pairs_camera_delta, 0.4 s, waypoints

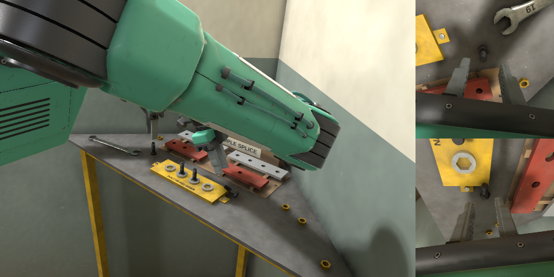R 38 80 896, 32 92 24, 45 -37 81, 28. L -186 -20 1073, -5 89 45, -44 -42 79, 40. Base. Camera 1403, 4 -89 -45

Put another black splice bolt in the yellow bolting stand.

R: position x=+22 y=+54 z=+14 rotation rx=-2.4 ry=+7.9 rz=-0.6 | L: position x=+0 y=+0 z=+0 | base forward=+0 left=+0 turn_left=+0.0
